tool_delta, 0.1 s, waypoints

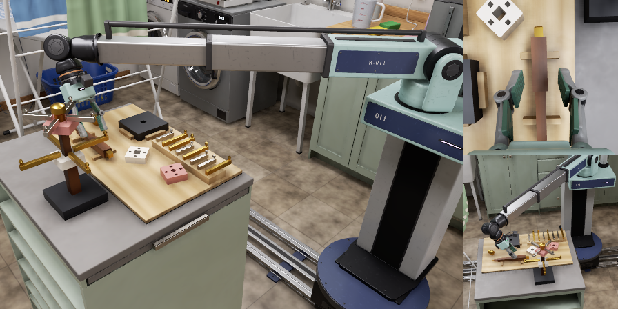R -359 554 987, 35 87 -36, -72 0 -70, 46. Base. Camera 635, 2 53 85, 100 -4 0

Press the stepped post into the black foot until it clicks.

R483498533500500499500 B500500500
